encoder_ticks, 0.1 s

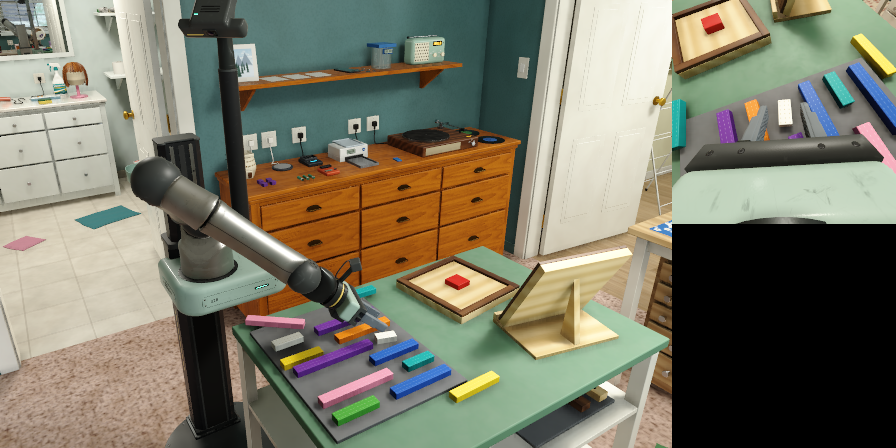R joints 36 54 60 121 23 5 86, 514 248 71, 22 73 -64, 96 -29 0, 46. Torso joints 537. Base. Camera 1395 -387 783, -79 47 -40, 52 86 -2
2459,2663,2734,3420,2307,2109,3029,46,537,0,0,2048

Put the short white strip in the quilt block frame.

2426,2698,2712,3406,2300,2078,3017,46,537,0,0,2048
